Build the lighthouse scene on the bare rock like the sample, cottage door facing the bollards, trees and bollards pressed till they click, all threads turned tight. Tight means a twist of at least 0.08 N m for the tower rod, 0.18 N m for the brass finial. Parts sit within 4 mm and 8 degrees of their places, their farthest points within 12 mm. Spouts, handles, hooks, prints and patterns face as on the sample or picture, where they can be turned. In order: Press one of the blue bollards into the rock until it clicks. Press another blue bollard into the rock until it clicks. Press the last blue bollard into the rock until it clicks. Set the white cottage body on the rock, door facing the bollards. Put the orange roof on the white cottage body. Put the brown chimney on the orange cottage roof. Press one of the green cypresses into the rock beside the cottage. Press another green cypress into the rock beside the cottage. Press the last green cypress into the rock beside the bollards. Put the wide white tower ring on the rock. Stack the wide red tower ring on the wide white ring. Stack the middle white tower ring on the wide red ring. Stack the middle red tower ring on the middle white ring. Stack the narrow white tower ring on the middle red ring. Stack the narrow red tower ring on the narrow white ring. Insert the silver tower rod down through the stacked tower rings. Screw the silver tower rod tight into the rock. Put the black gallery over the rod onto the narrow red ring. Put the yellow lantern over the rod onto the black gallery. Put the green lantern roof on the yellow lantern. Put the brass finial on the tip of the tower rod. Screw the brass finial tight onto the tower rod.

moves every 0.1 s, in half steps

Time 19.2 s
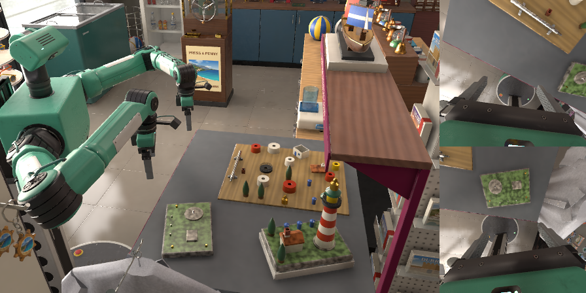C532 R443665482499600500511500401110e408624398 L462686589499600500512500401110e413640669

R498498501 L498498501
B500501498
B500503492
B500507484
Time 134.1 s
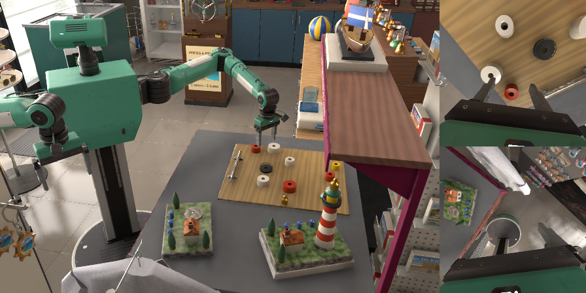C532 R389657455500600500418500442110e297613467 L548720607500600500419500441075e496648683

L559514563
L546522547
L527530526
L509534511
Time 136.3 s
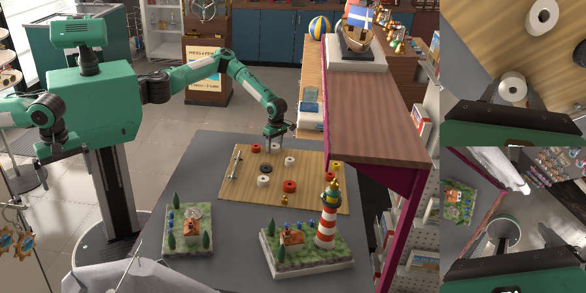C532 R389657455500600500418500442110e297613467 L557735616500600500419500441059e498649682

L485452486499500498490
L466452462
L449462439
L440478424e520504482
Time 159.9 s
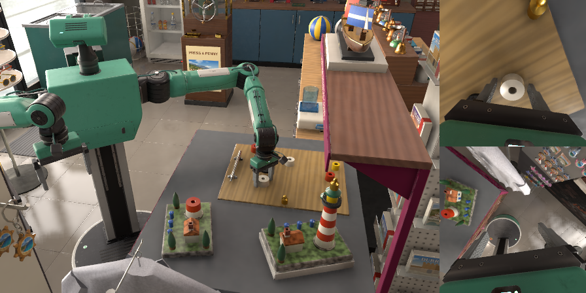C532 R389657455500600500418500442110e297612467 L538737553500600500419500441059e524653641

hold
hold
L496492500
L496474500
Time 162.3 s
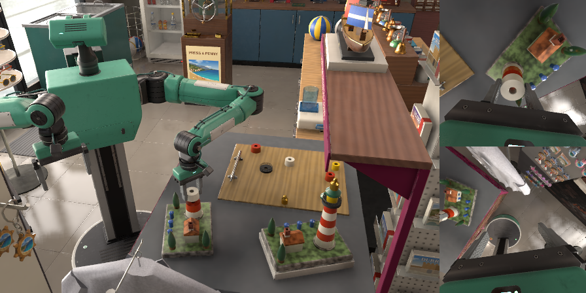C532 R389657455500600500418500442110e297612467 L469713503500600500419500441050e524653579

hold
hold
hold
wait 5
L499500503
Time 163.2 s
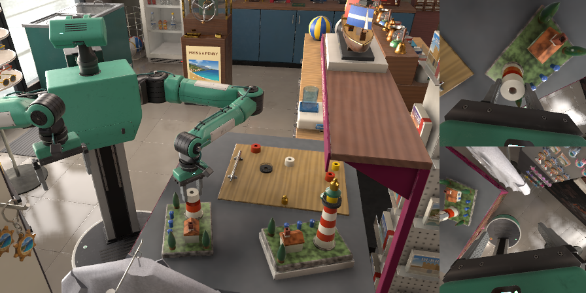C532 R389657455500600500418500442110e297612467 L470713503500600500419500441050e524654579

hold
hold
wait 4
L500506500
L500514500
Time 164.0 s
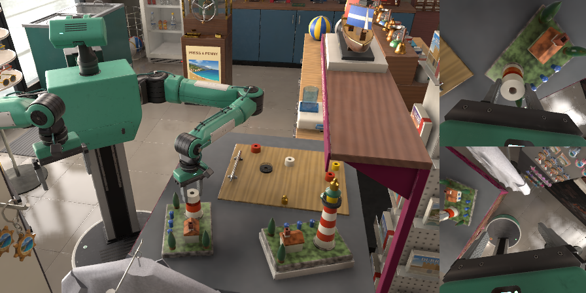C532 R389657455500600500418500442110e297612467 L470715503500600500419500441050e524654580

L500518500
L500514500
L498508501499500498500
hold
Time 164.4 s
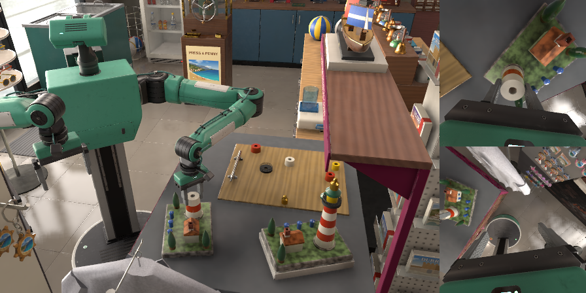C532 R389657455500600500418500442110e297612467 L470717503500600500419500441050e524655579

hold
hold
L498500501500500500514
hold
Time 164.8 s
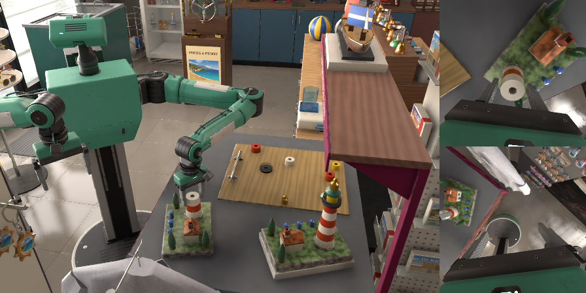C532 R389657455500600500418500442110e297612467 L470718503500600500419500441064e524656579

hold
hold
L499486503
L499464503
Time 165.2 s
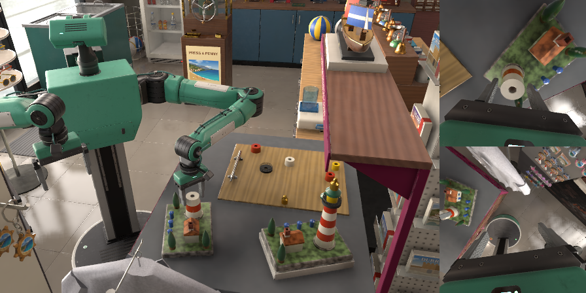C532 R389657455500600500418500442110e297612467 L470716503500600500419500441064e524655579

L502442508
L510428522
L524440546e514474545
L539472575e516484581
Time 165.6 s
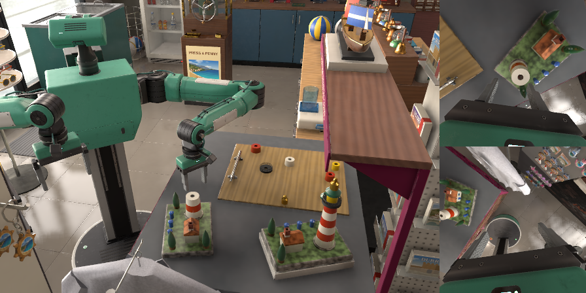C532 R389657455500600500418500442110e297612467 L474703510500600499419500441064e526650585

L550500591
L554512598
L553514596
L553516596
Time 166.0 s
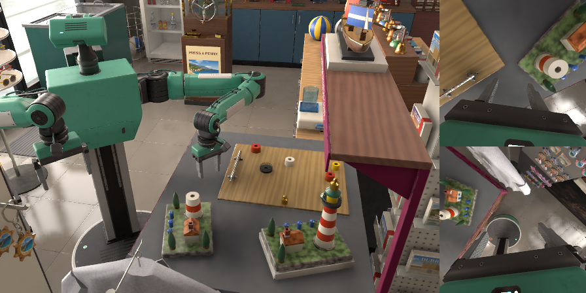C532 R389657455500600500418500442110e297612467 L486706530500600499419499441064e529651610

L552516595
L552514595
L553514596
L553516596
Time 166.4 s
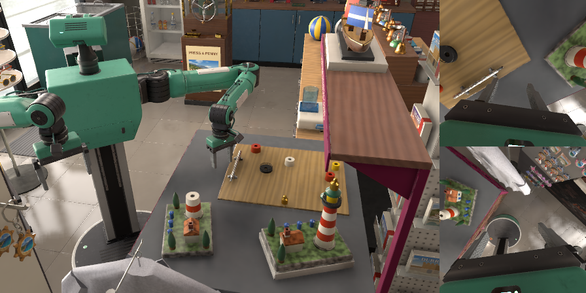C532 R389657455500600500418500442110e297612467 L498710551500600499419500441064e525651638

L552516595
L552514595
L550514596e447496600
L550514596e443500593
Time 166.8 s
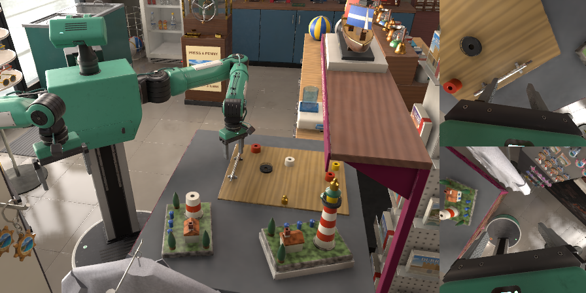C532 R389657455500600500418500442110e297612467 L510713571500600500419500441064e514649662

L551514593e440496583
L554514594e438492577
L553514596e438492568
L552514595e440490560
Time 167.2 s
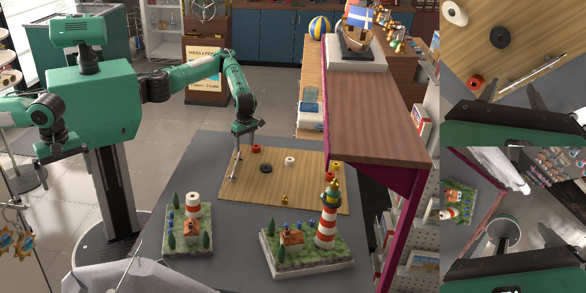C532 R389657455500600500418500442110e297612467 L522717592500600499419500441064e500648680

L552514595e444490551
L554514594e450494541
L548516588e458496531
L539520572e469498522
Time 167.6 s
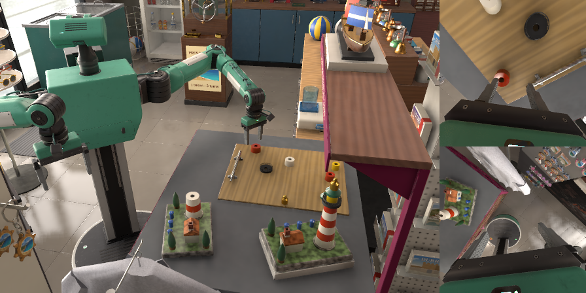C532 R389657455500600500418500442110e297612467 L533721611500600500419500441064e488647690

L527528551e484496512
L513536527e498502501
L503530510
L498514501
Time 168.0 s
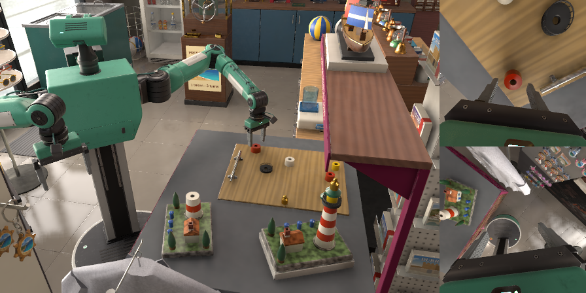C532 R389657455500600500418500442110e297612467 L536727616500600500419500441064e486647692

hold
hold
L498496501
hold
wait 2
